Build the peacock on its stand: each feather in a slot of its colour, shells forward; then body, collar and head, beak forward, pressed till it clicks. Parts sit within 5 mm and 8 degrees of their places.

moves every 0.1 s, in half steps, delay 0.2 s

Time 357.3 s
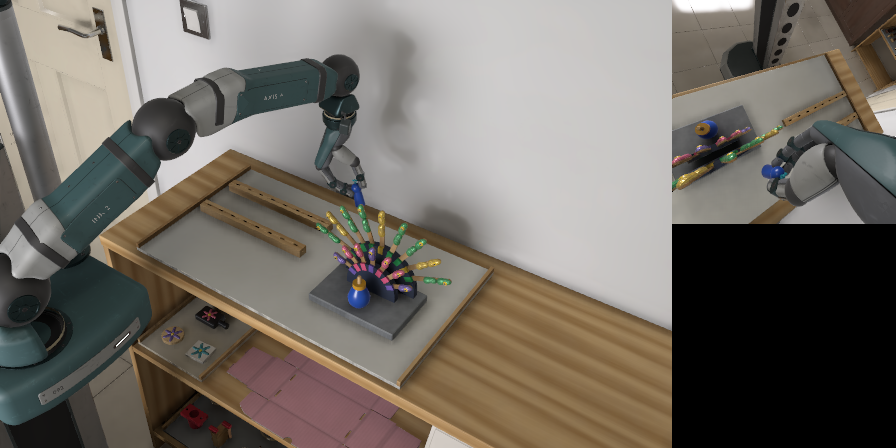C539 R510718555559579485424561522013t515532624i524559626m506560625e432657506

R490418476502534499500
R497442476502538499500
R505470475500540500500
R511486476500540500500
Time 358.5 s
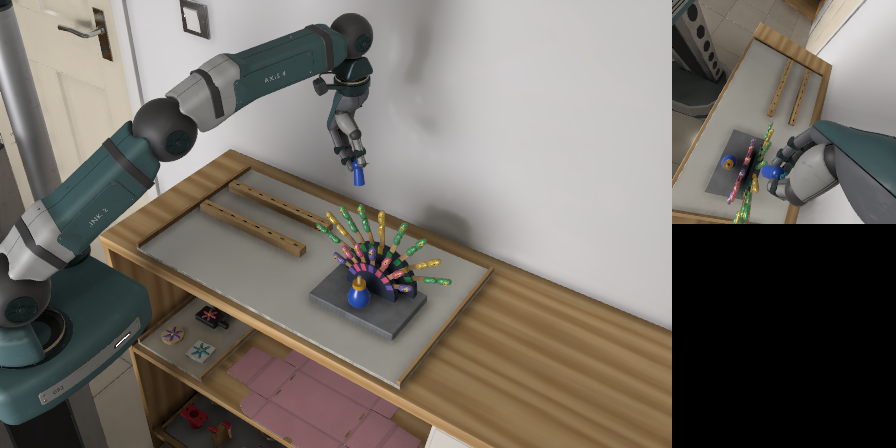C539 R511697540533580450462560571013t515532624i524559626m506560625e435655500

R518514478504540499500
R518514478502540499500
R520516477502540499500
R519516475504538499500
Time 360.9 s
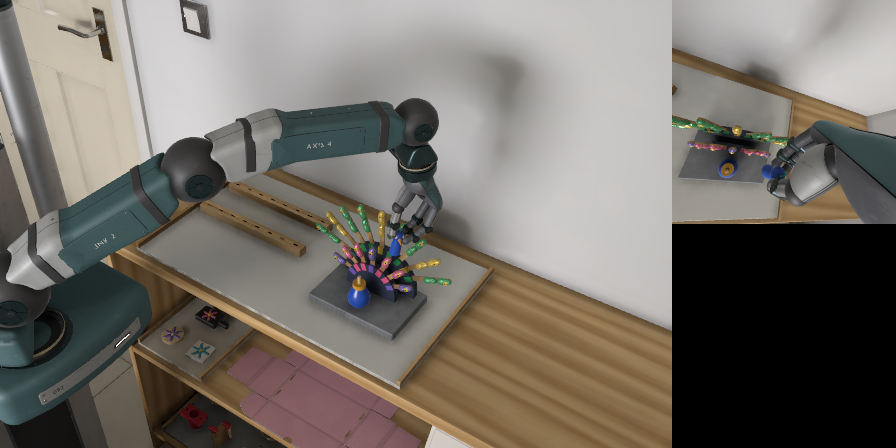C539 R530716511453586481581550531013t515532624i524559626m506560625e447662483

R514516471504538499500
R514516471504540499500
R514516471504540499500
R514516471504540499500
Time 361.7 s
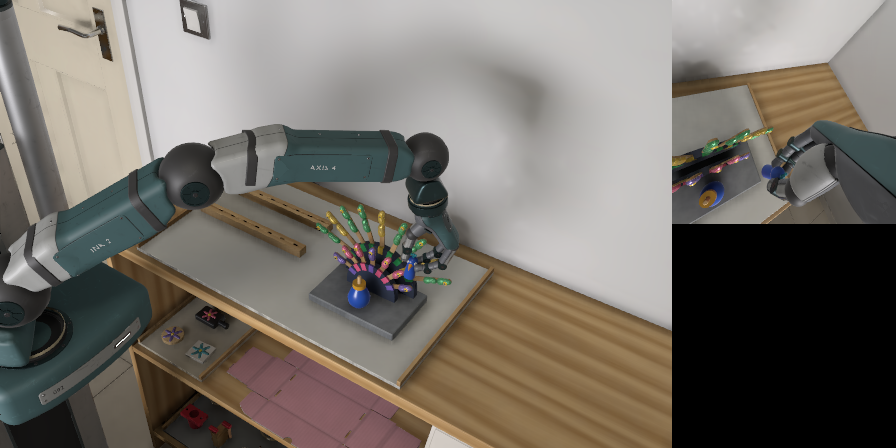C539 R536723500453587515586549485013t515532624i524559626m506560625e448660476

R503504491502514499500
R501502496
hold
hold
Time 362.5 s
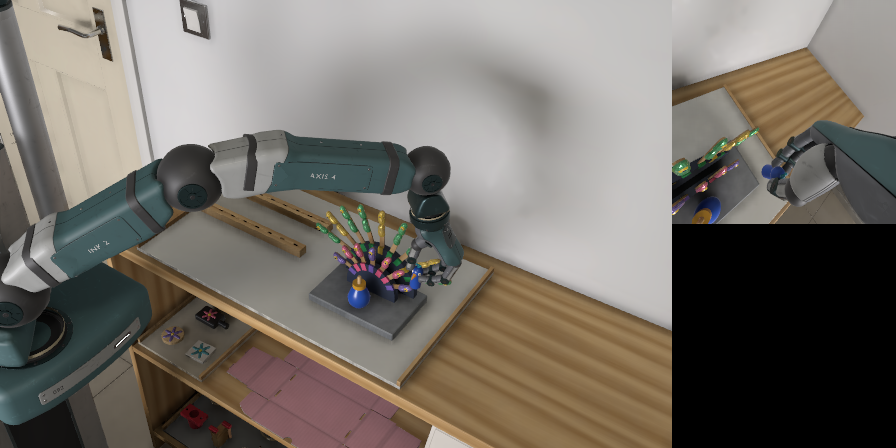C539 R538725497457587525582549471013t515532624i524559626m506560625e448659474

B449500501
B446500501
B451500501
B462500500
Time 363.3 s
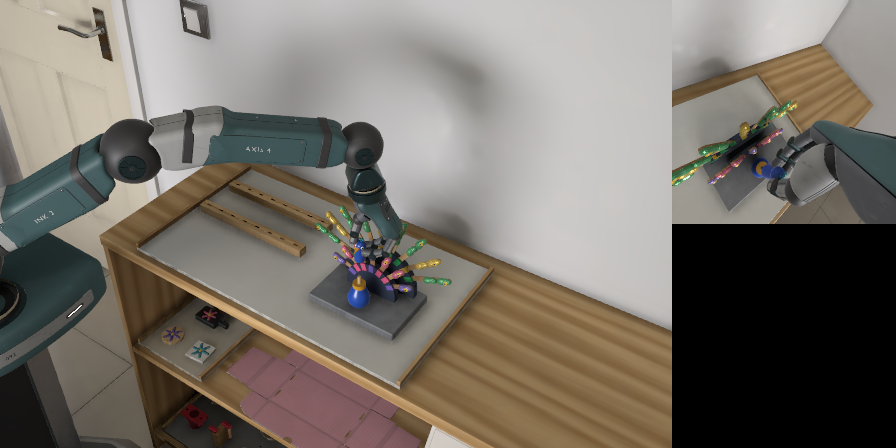C539 R512725515457587525582549471013t515532624i524559626m506560625e423659491

hold
hold
hold
R499514498
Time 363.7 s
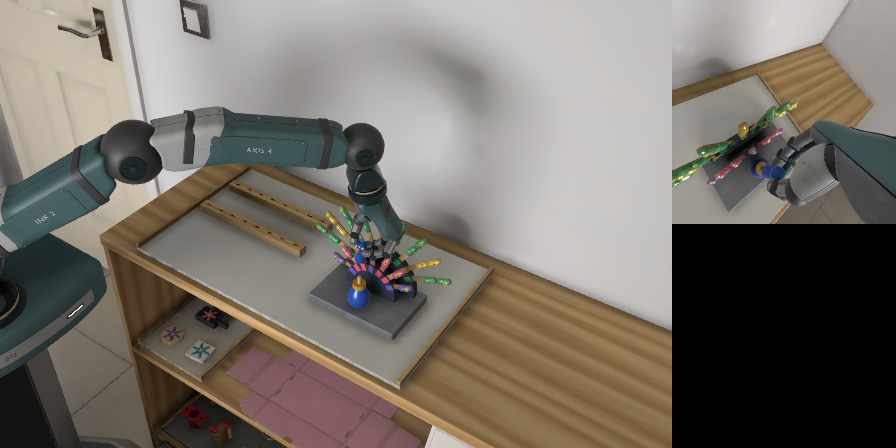C539 R513725515457587525582549471013t515532624i524559626m506560625e423659491

R499530498
R499538498
R499534498
R500526500
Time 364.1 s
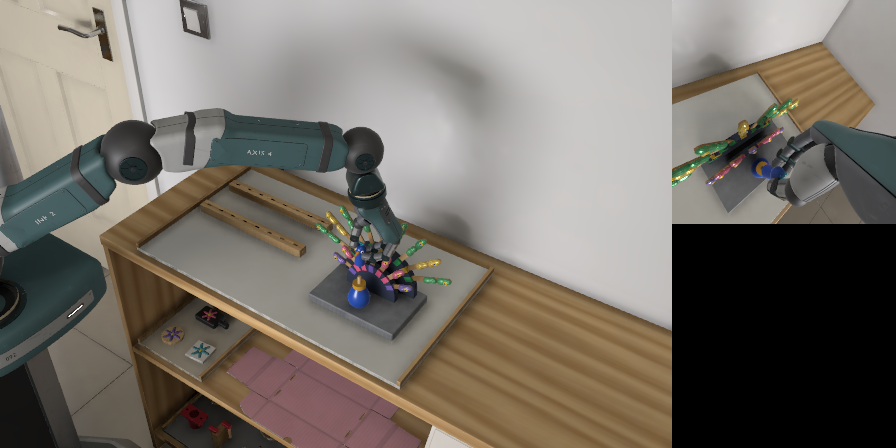C539 R513728515457587525582549471013t515532624i524559626m506560625e424659491

R500518500
R500510500
hold
hold
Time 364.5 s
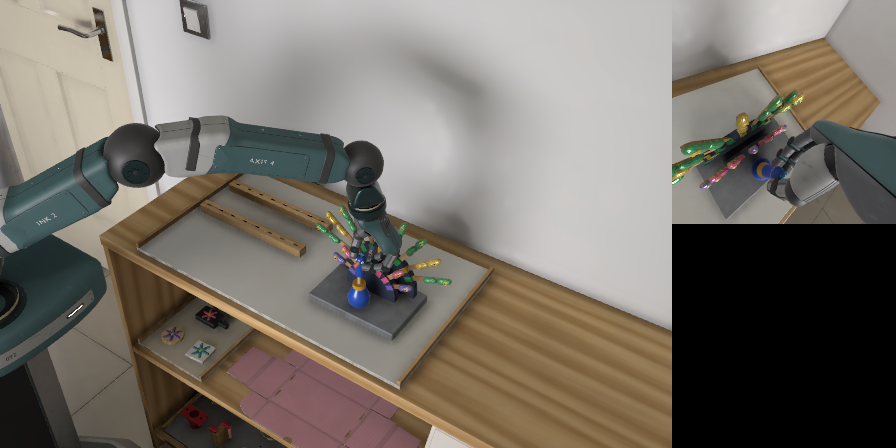C539 R513734515457587525582549471013t515532624i524559626m506560625e424660491

hold
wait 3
R499502498501508502500
R499504498501512504500
R499506498501510502500
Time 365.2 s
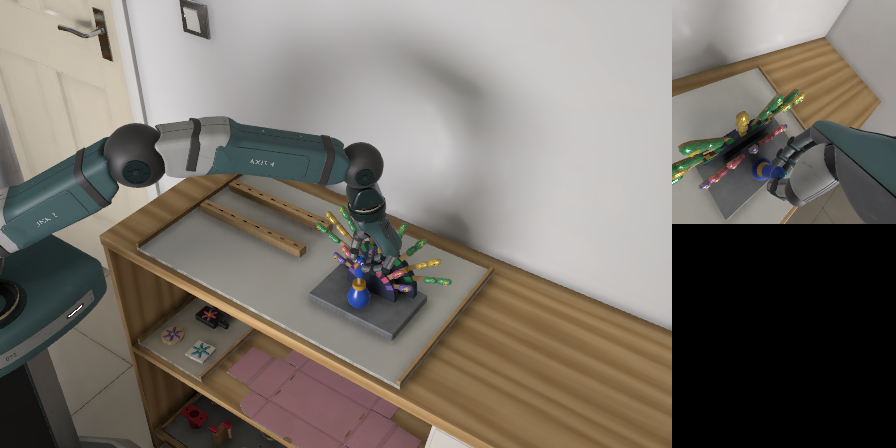C539 R513734515457587525582550471013t515532624i524559626m506560625e424660491

R498506501
R498506501500502500500
R500506500
R500506500
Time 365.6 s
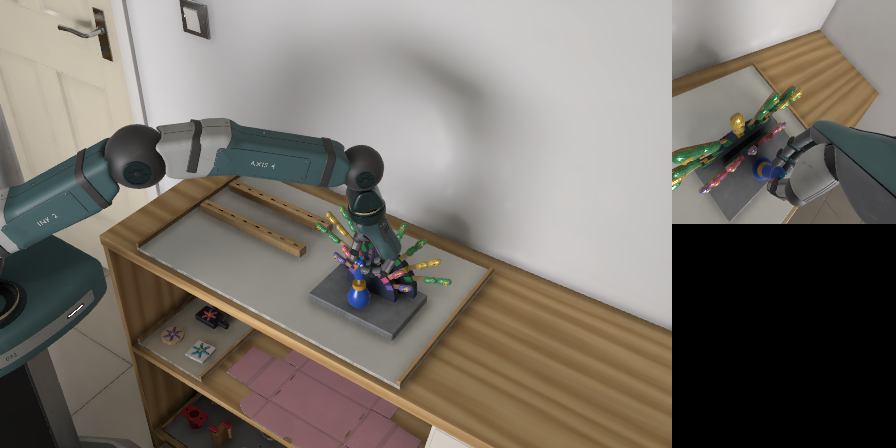C539 R513735515457586528579551466013t515532624i524559626m506560625e425661491

R500504500
R500502500
hold
hold
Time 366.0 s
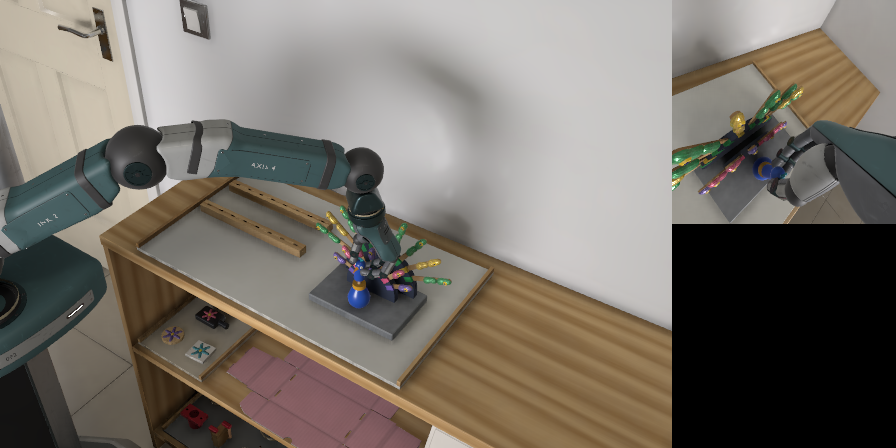C539 R513736515457586528579551466013t515532624i524559626m506560625e425661491

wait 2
R498500501t501508498i499495498m500497499
R499500503t501509497i499494498
R498500507t501510497
R499502509m500496499
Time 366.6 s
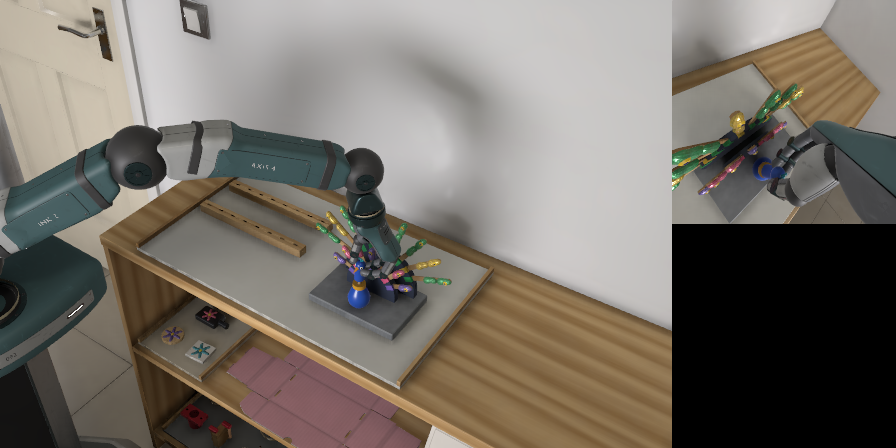C539 R513737515457586528579551466012t515532624i524558625m506560625e425661491

R499504509i498494498
R498506507t501511497i498493498m500495499
R498510507t501513496
R497512505i499493498m500494498
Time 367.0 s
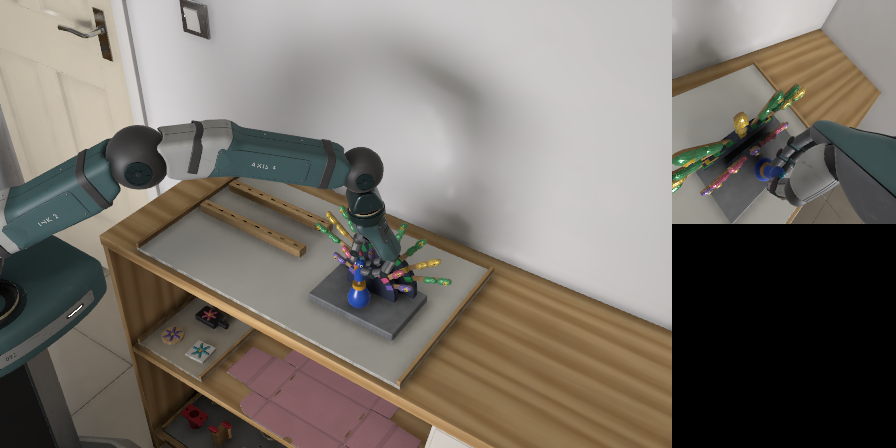C539 R513737516457586529579551466012t516532624i524558625m506560625e425661492

R497514505t500514496
R497514503t500513496
R497514503
R497516503
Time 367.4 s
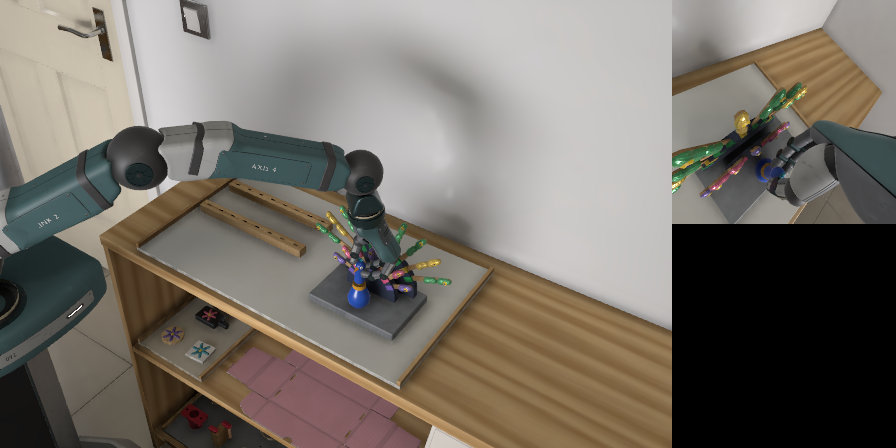C539 R513738516457586529579551466012t516532624i524558625m506560625e425662492

R497518505
R497518505
R497518503
R497518503
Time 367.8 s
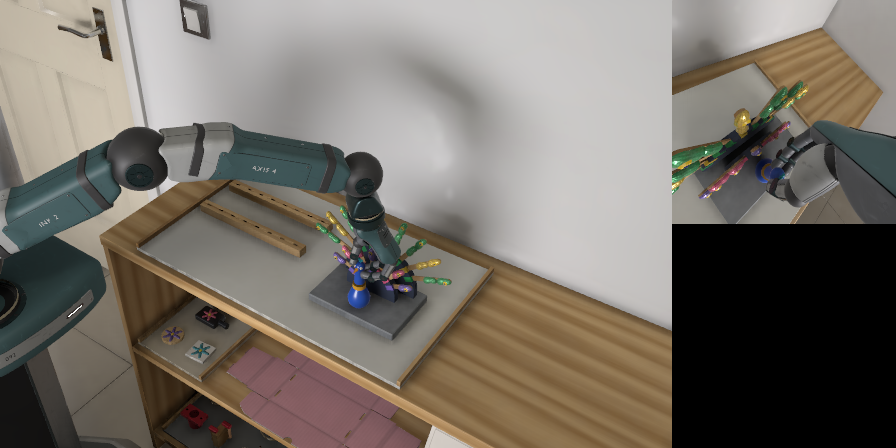C539 R513739516458586529579550466013t516530624i524556625m506560625e425662492

R497516503
hold
hold
hold
hold
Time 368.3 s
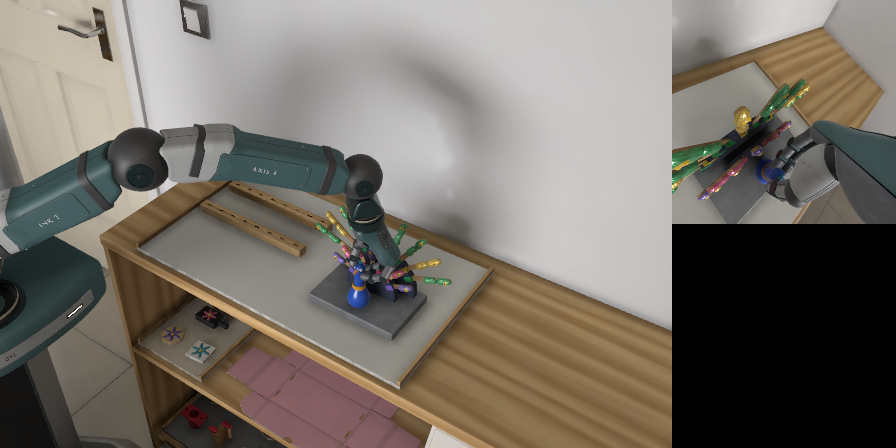C539 R513740516458586529579550466013t516530624i524556625m506559625e425663492

R497506503
R497500503
R497498503
R497498503t499515495i499496498
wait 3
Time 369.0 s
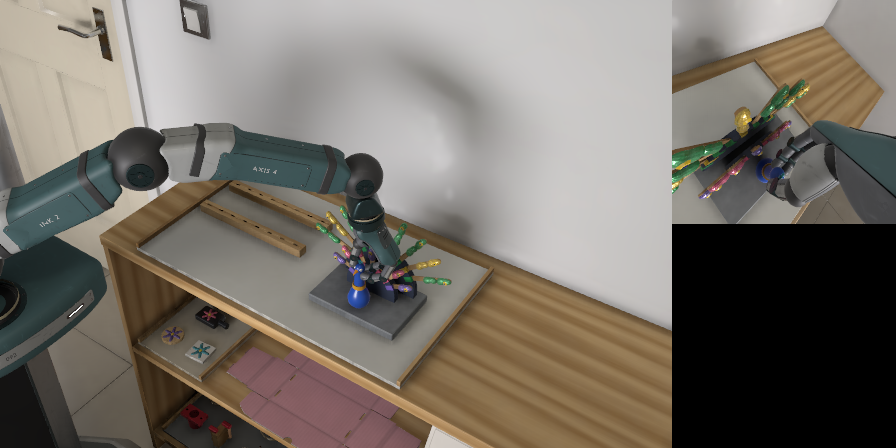C539 R513740516457586529579551466013t516531624i524557625m506561626e425662492

R499502503
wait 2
Rt499507498i499497499m500496499
Rt500501500i500501500m500500501
Rt500498500i500502500m500502500
Rt500496500i500504500m500505500
Rt500490500i501513500m500512500
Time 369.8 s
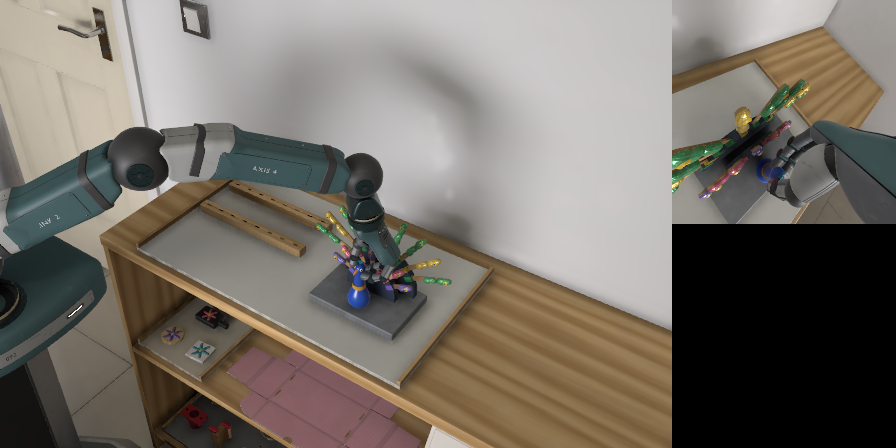C539 R513740516457586529579551466014t515531624i524558625m506561626e425662492

Rt500487500i500515500m500513500
Rt500493500i500511500m500509499
Rm501503499
hold
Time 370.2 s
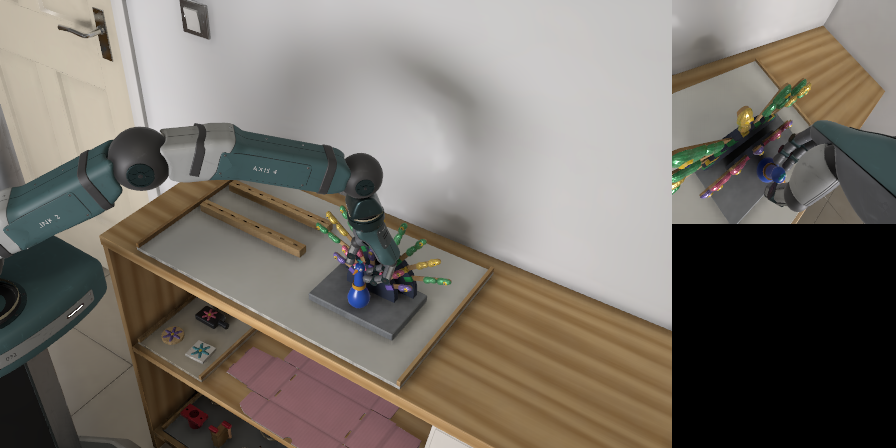C539 R513740516457586529579551466032t515522624i525569625m506571626e425663492

hold
R501494497
R505486494500502500500
R508470491
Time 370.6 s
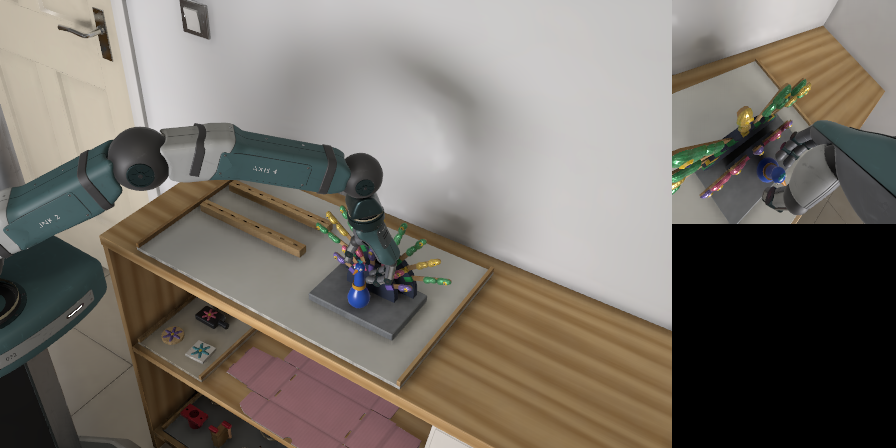C539 R513740516457586529579551466039t515520624i524574625m507574625e425663492

R509456489500502500500
R498444488500502500500
R479436488
R470436491
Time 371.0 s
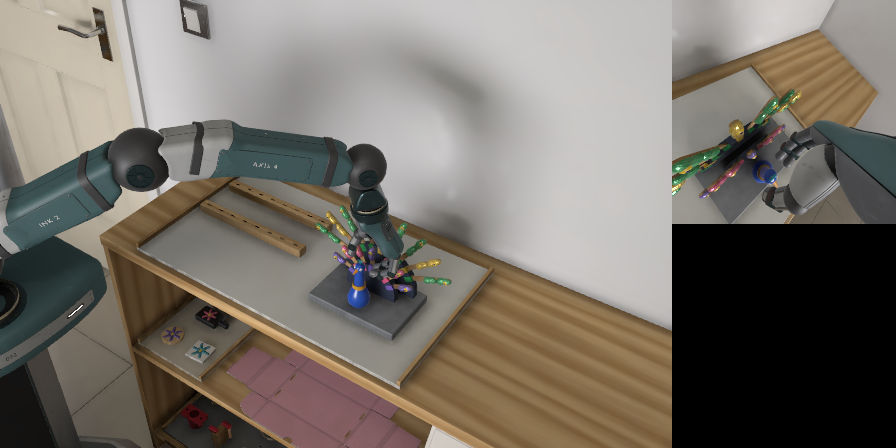C539 R514733515458586529579551465039t515520624i524574625m507574625e425662491

R470448492
R482466495
hold
R497496499
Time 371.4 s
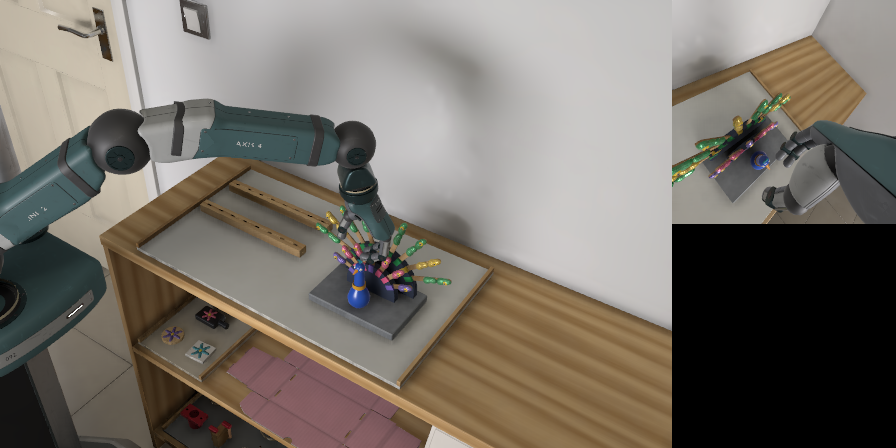C539 R509722513458586529579551465039t515520624i524574625m507574625e420653490

hold
hold
hold
hold
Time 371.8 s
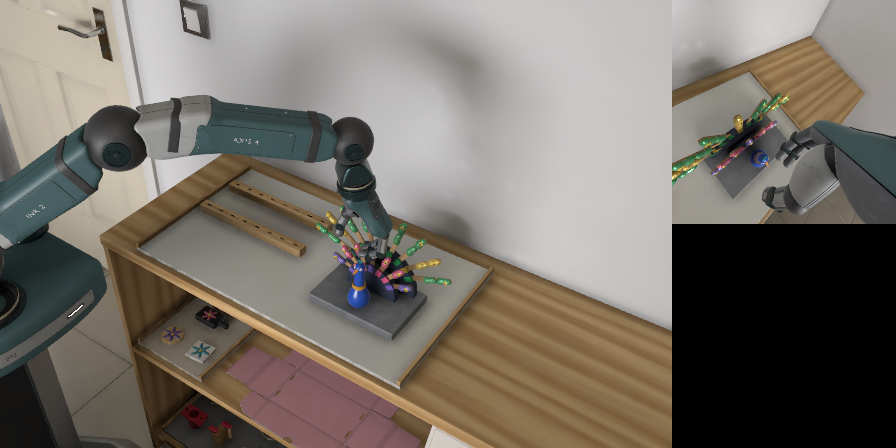C539 R508721513458586529578551465039t515520624i524574625m507574625e419652490

hold
hold
hold
hold
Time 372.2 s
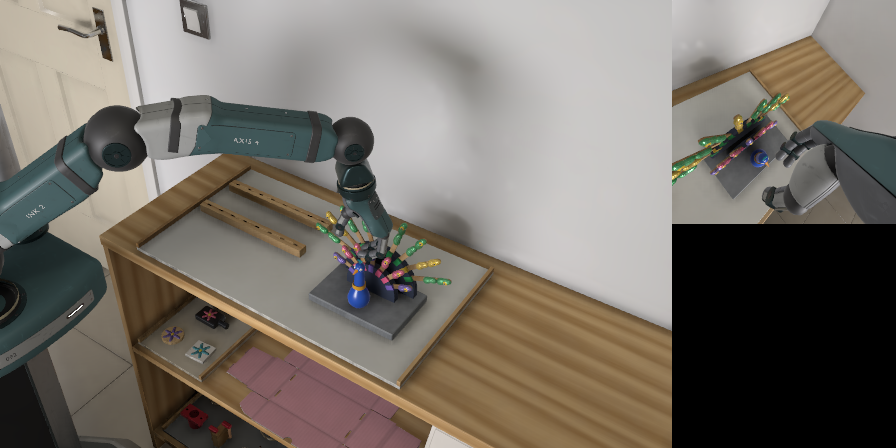C539 R508721513457586529578551465039t515520624i524574625m507574625e419652490

done
